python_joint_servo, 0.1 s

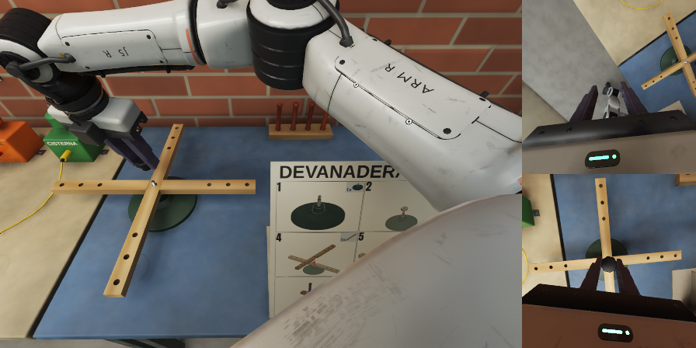R joints 101 -3 -102 58 -88 89 -77, 573 -9 153, 18 -18 -97, -70 -72 1, 34. L joints 129 62 -95 102 -64 115 -103, 380 330 344, 0 0 -100, 53 -85 0, 54. Torso joints 380. Base. Head -31 48. Camera 137 -40 507, 57 -34 -74, -52 -86 0
right.servo_j([1.768, -0.046, -1.786, 1.006, -1.535, 1.554, -1.340])
right.gripper.move(0.034)
left.servo_j([2.260, 1.082, -1.651, 1.774, -1.124, 2.010, -1.799])
left.gripper.move(0.054)
torso.move(0.380)
base.move(0.000, 0.000, 0.000)
head.move(-0.542, 0.839)

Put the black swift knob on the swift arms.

right.servo_j([1.762, -0.043, -1.788, 1.014, -1.540, 1.544, -1.334])
right.gripper.move(0.024)
left.servo_j([2.260, 1.083, -1.651, 1.775, -1.123, 2.010, -1.800])
